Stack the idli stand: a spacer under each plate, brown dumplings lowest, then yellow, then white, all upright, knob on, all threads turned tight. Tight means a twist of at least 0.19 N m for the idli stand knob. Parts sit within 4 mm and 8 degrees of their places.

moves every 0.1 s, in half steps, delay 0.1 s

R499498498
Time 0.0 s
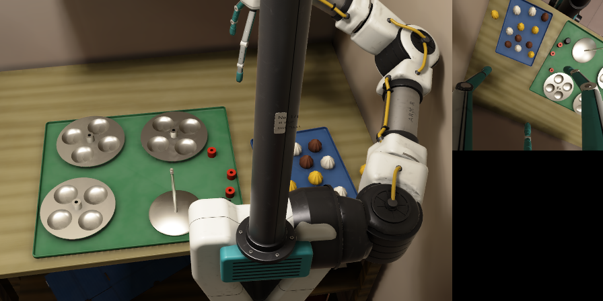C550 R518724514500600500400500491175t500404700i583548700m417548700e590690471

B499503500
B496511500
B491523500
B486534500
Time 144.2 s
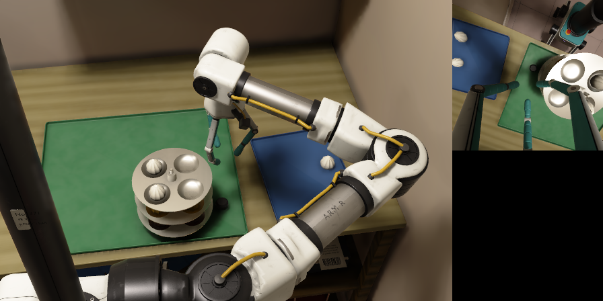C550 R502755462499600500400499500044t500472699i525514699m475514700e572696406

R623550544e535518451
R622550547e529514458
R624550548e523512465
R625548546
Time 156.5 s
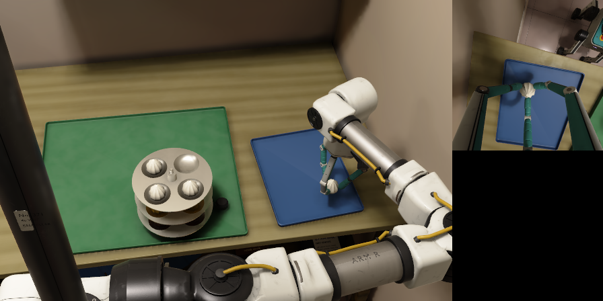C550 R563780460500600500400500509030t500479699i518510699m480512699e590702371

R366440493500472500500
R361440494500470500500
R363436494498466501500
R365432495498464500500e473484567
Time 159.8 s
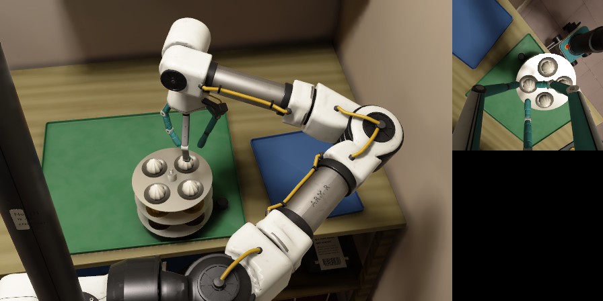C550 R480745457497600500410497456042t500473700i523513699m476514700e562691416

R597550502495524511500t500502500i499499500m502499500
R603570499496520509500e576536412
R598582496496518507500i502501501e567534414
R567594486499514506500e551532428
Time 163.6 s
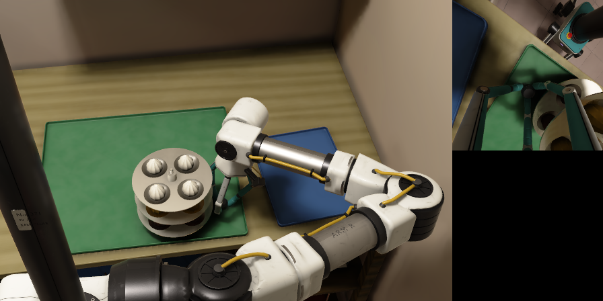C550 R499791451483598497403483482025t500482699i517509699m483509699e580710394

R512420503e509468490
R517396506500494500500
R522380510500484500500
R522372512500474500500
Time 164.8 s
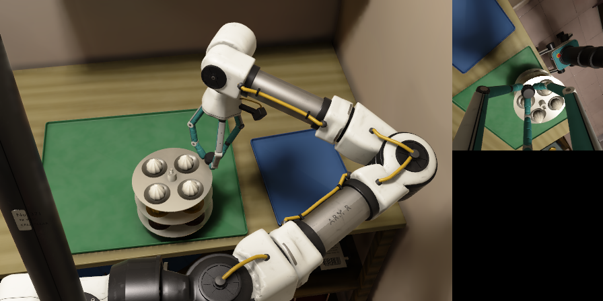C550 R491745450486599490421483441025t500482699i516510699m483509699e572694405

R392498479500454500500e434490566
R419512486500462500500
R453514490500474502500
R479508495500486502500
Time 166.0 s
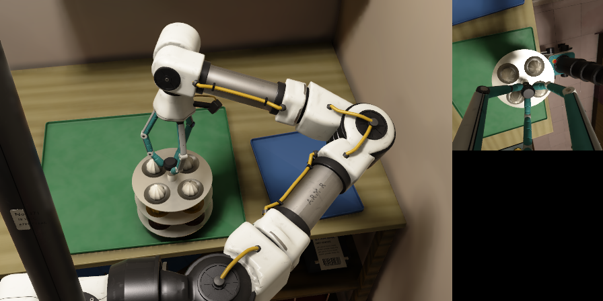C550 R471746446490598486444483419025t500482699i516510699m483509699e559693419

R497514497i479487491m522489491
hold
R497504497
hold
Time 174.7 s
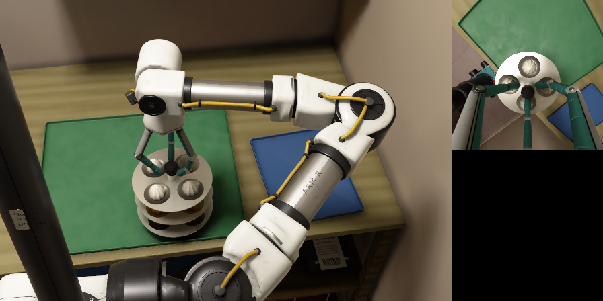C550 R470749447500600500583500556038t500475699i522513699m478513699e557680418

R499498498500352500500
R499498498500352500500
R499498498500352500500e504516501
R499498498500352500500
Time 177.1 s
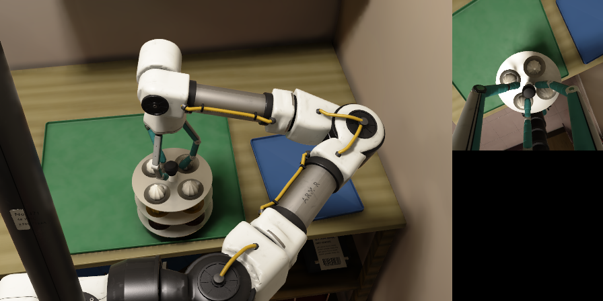C550 R470749447499600500573500432038t500475699i522513699m478513699e556696422

Rm504498500
R497498497500512500500t500504500i496497500m504498500
R498498500500576500500t500504500i496498500m499500500
R498498500500622500500i499500500m499500500
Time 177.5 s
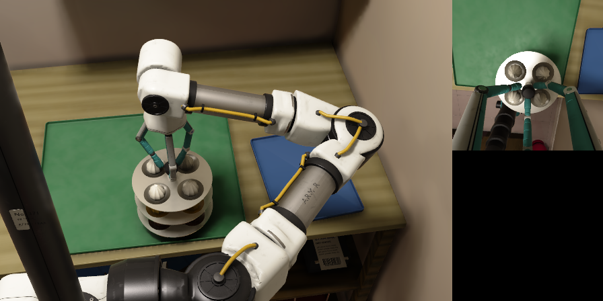C550 R470749447500600500596500471031t500479699i519510700m481511699e556697422

R498498500500642500500i494498498m505496498e510484492
R499498498500648498500t500506498i488495496m513492496
R499498496500648498500t500504498i489496496m510494497
R497496497500648500500t500504498i488497496m510494497
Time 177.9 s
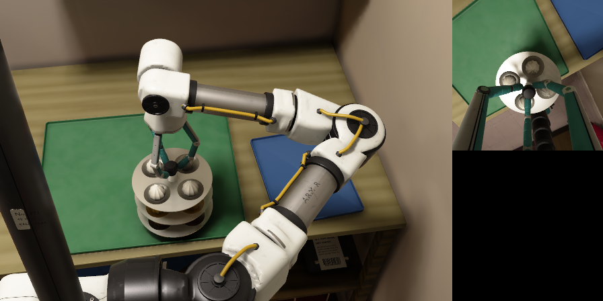C550 R470749447499600500560500420027t500482699i518508699m481511699e556695421

R497496497500648500500t500506498i486496496m512493496e510486492
R497496497500650500500t500508498i483495495m513492496
R497496497500650500500t500509497i481494494m515491495
R497496497500650500500t500511497i478493493m517489494
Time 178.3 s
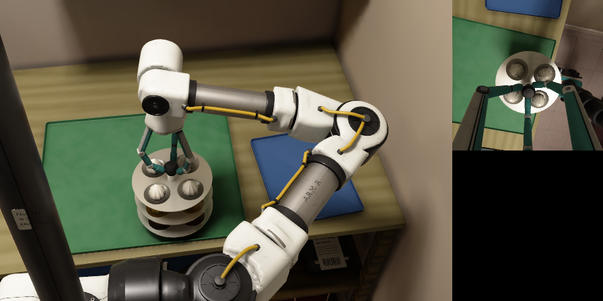C550 R471749447500600500472500404025t500483698i519507699m483510699e556693421

R497496497500648500500t500513496i476493492m518489493e506486493
R495496497500648500500
R494496499500650500500
R494496499500650500500e506484493
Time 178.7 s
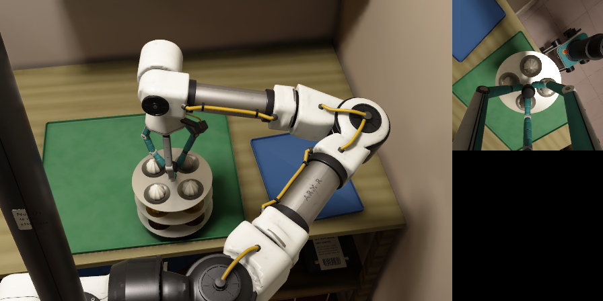C550 R471749447500600500415500447024t500483698i518506699m483510699e557690420

R494496499500650500500
R494496499502650500500
R494496500502650500500e506480491
R494496500500648500500
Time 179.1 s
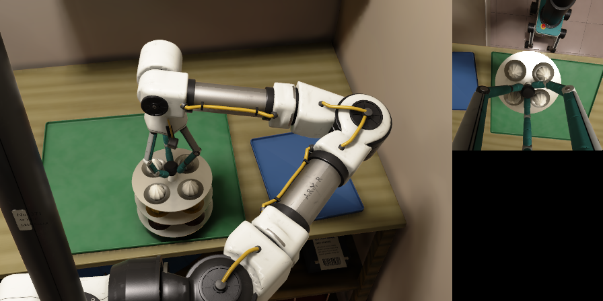C550 R471749446500600499404500527024t500482698i518506699m483509699e557688420

R496496501500648500500
R496496501500648500500
R496496501502650500500i478494493m520492493
R496496501502650500500e509482490
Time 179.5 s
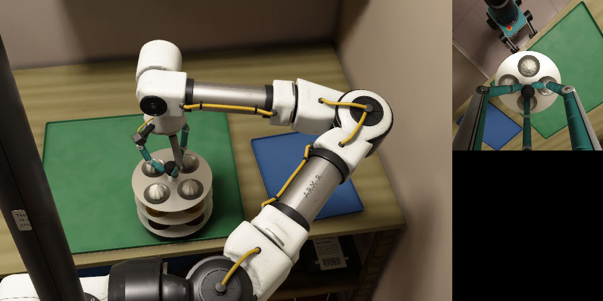C550 R470749446500600499464501593024t500482698i517506699m482508699e557685419

R498496501502642500500
R498496501500604500500
Ri479493492m522491492
R498496501500524500500
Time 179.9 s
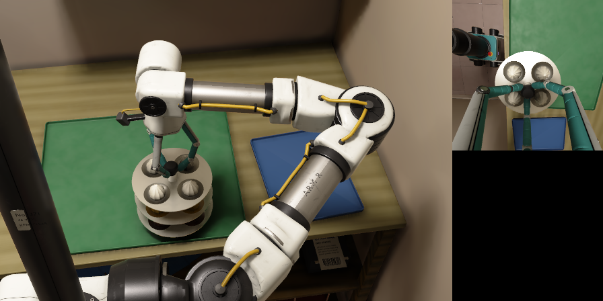C550 R470749446500600500539500592024t500483698i517507699m482509699e557682419

hold
hold
hold
R498496501502544500500
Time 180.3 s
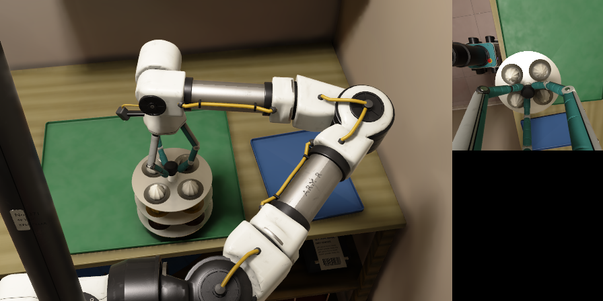C550 R470749446500600499549501587024t500483698i517506699m482509699e557682419

R498496501502590500500
R498496501502628500500e504486493
R498496501500636500500
R498496500500602500500
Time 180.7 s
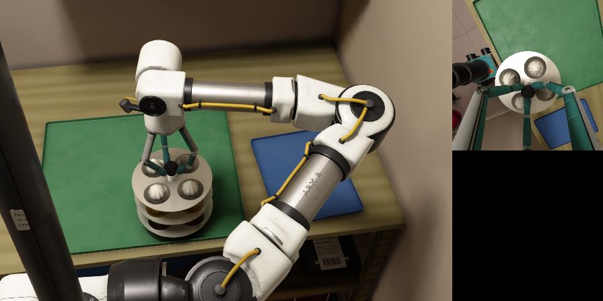C550 R470749446500600500571500570024t500483698i517506699m482509699e557681418

R498496500500558500500
hold
hold
Rt500507498i486496495m516495495
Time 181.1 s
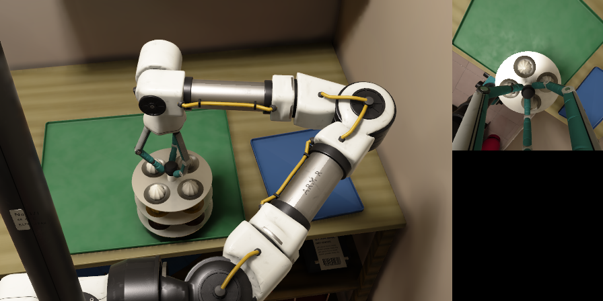C550 R470749446500600499597501524024t500483698i517507699m482510699e557679418

hold
R498496500500504500500t500504499i493498498m508497498
R498496500500510500500t500501500i499500500m500499500
R500496500500486500500t500499500i501500500m499500500
R499498498500440500500t500499500i501501500m499500500
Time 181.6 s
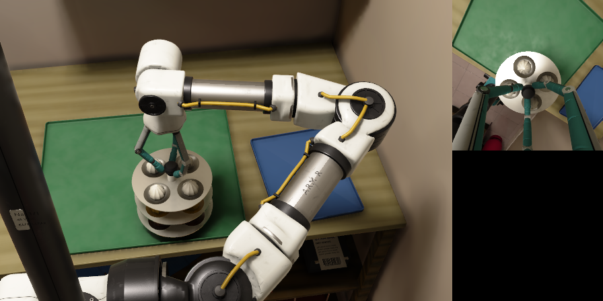C550 R470749447500600499597501522026t500483698i518507699m481510699e557679418

R499498498500394500500t500498500i502501500m499501500e504512499
R499498498500366500500t500498500i502501500m499502500
R499498498502356500500t500497500i503502500m498502500
R499498496502352500500i502501500m499501500
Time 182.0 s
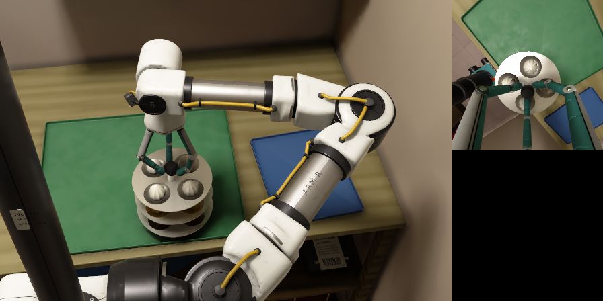C550 R470749447500600499584501553030t500480699i519508699m479511700e557680418

R499498496500352500500t500498500i502502500e504516501
R499498498500350498500t500498500i501503500
R499498498500350498500t500498501
R499498498500350500500t500498501i500502500
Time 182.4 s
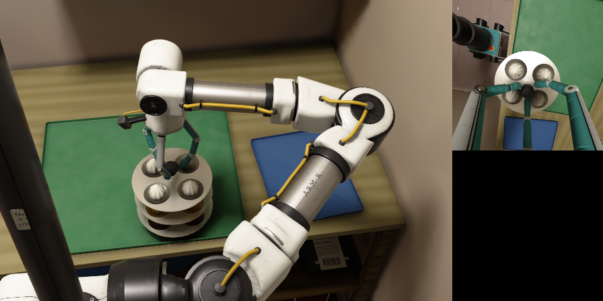C550 R470749447500600500508500600036t500477699i522511699m478512700e557683419

R499498498500352500500
R499498498500352500500e506518500
R499498498500352500500
R498498500500352500500
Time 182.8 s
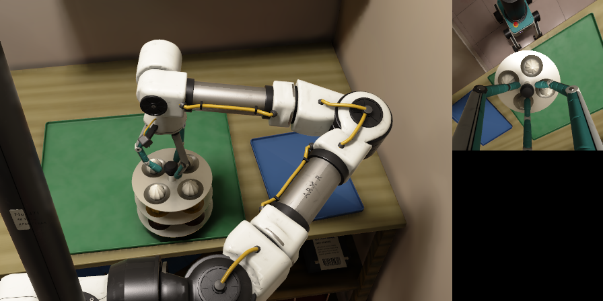C550 R470749447500600500432500573038t500475700i522513699m478512700e557687420

R498496500500352500500
R498498500500350500500e502516500
R498498500500350500500m500501500
R497498497500350500500
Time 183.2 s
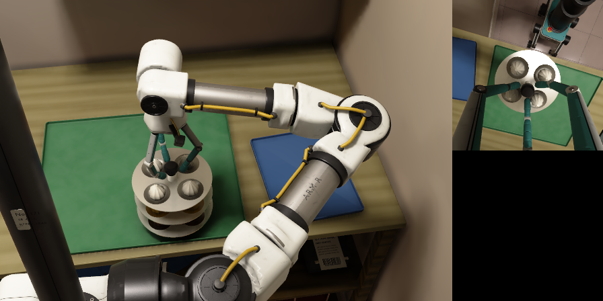C550 R470749447500600500400500510038t500475700i522513699m478512700e557689420

R499498498502352500500
R499496498502352500500e500516500
R499498498502352499500
R497498497500352498500
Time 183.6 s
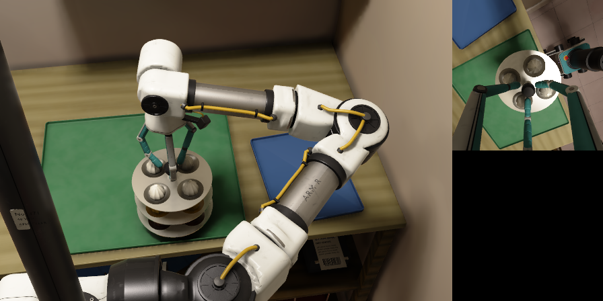C550 R470749447500600500433500426038t500475700i522513699m478513700e557692421

R496498499500350500500e504514499
R496498499500350500500
R497498497500350500500
R497498497500352500500
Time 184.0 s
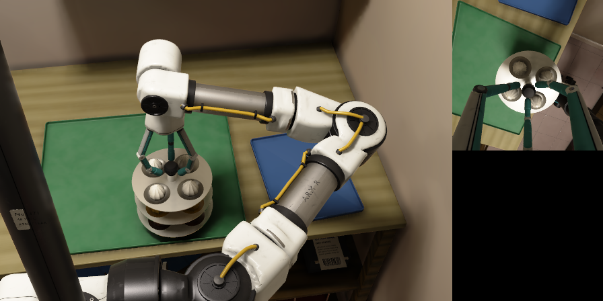C550 R470749447500600500499500400038t500475700i522513699m478513700e556694421

R497498497500352500500e504518499
R499498498500352500500
R499496498502372500500t500505500i496498500m504497500
R499498498502410500500
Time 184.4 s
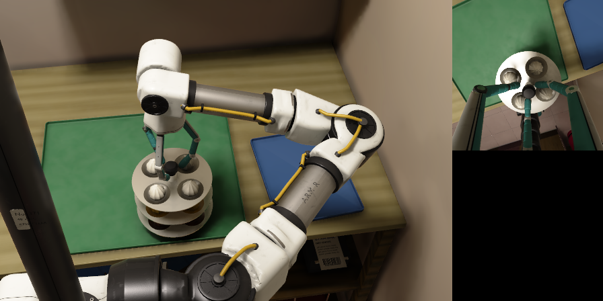C550 R470749447500600500573500432038t500475700i522513699m478513700e556697422

R497498497500476500500t500506500i496498500m505497500
R499498498500548500500t500504500i496498500m501500500e505494495
R499498498500604500500t500503499i496498499m505498498
R498498500500634500500t500507497i490495496m511494496
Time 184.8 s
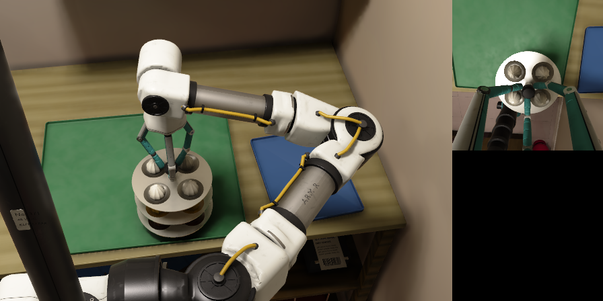C550 R470749447500600500593500464028t500482700i518510700m481511700e555698422

R499498498500644500500t500510496i485493494m515490494e506484493
R499498498500648500500m514490495
R499496498500648500500t500509497i484493495m514490495
R497496497500650500500
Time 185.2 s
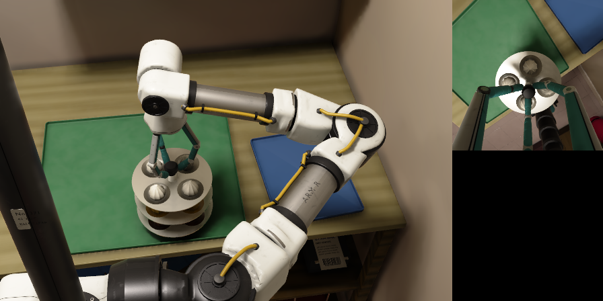C550 R470749447500600500552500414025t500483698i518509699m483511699e556695421

R497496497500648500500t500511496i482493494m515489494e503482495
R497496497500650500500t500512496i480493493m517488494
R497496497500648500500t500514495i478492492m518487493
R497496497500650500500
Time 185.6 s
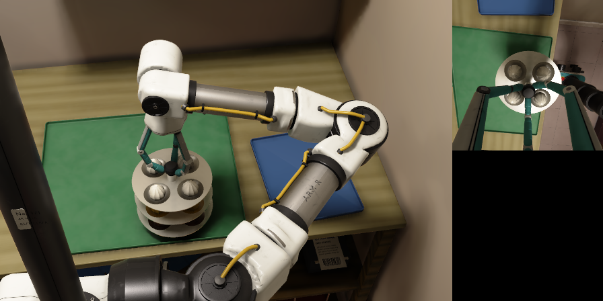C550 R471749447500600500462500407024t500483698i518508699m484510699e556692421

R496496499500648500500e503484495
R494496499500650500500
R494496499500650500500
R494496499500650500500
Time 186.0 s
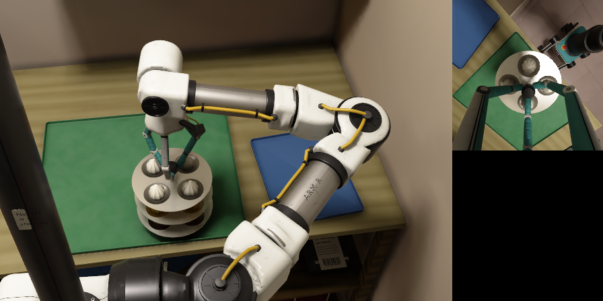C550 R471749447500600500406500466024t500483698i518508699m484510699e557690420

R494496499500648500500e506484493
R494496499500648500500
R494496499500650500500i478494493
R496496501500650500500
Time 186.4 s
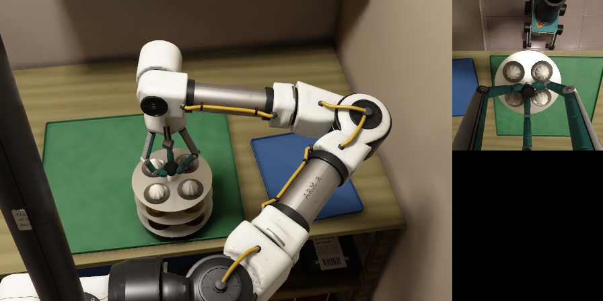C550 R471750446500600500411501546024t500482698i517507699m483509699e556687420

R496496501502650500500e506484491
R496496501502648500500
R496496501502648500500
R496496501500650500500i481493493m520491493e508484492
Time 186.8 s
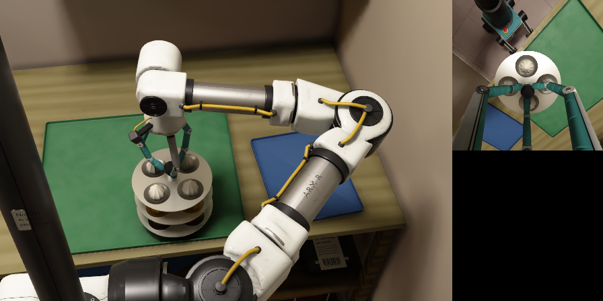C550 R470750446500600500474500597024t500482698i516508699m482508699e557685419

R498496501500650500500
R498496501500650500500
R498496501500650500500e504480491
R498496500502650500500
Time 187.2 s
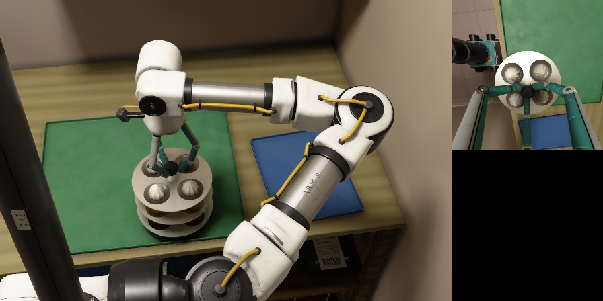C550 R470750446500600499545501589024t500482698i516508698m482508699e557682419

R498496500502624500500
R498496500502580500500
Rt500511497i484493495m518492494
Rt500508498i488495496m515494495
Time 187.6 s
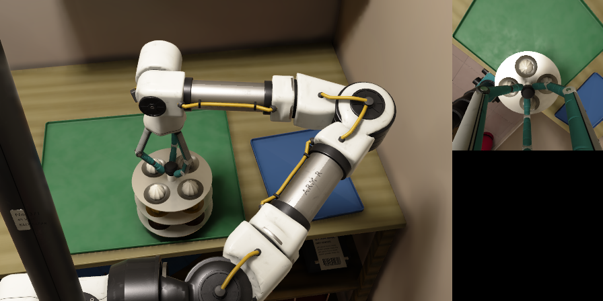C550 R470750447500600500596500529024t500483698i516509699m482509699e557679418

Rt500510497i485493495m517492494
Rt500512497i483492494m519491493
R498496500500500500500t500510497i486493495m516492495
R498496500500506500500t500503499i495498498m505497498
R498496500500502500500t500499500i501500500m499500500
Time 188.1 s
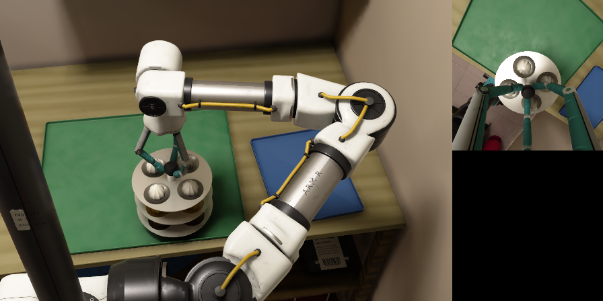C550 R470750447500600500597500523025t500483698i516509699m482510699e557679418

R499496498500464500500t500499500i501501500m499501500
R499496498500416500500t500498500i502501500m499501500
R499498498500378500500t500498500i502501500m499501500e504514501
R499498498500360500500t500497500i503502500m498502500
